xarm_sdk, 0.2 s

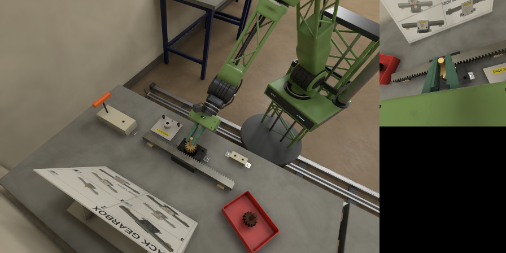R 866 50 110, 78 30 -55, 36 -93 0, 13. Base. Camera 1103 368 763, -35 -48 -81, -84 55 4
arm.set_servo_cartesian([866.3, 49.6, 109.8, -179.6, -56.8, 20.6])
arm.set_gripper_position(107)
base.move(0.0, 0.0, 0.0)

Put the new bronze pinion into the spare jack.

arm.set_servo_cartesian([867.1, 50.3, 100.8, -179.6, -56.9, 20.6])
arm.set_gripper_position(1)
base.move(0.0, -0.1, 0.0)
